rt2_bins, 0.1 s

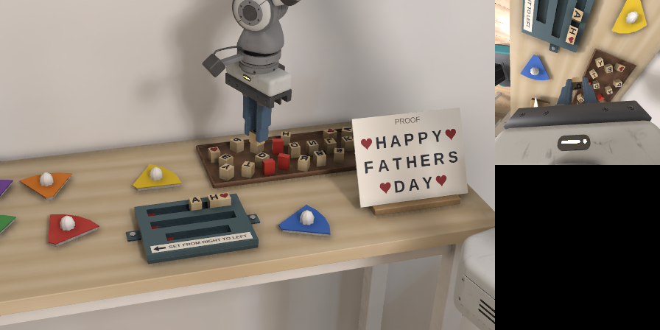R 543 307 127, 5 -2 -100, 97 22 5, 19. Base. Camera -492 886 743, 76 -41 -50, -47 -88 1

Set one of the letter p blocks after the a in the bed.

0 127 150 121 129 125 110 255 128 128 128
